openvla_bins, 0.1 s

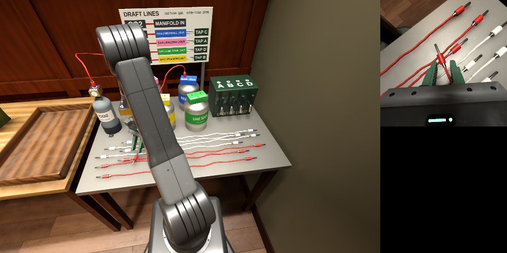R -261 111 798, -27 94 22, -89 -33 32, 26. Base. Head -2 45. Camera 697, 0 -71 -71

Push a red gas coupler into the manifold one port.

128 135 129 128 128 128 61 128 128 128 128 128
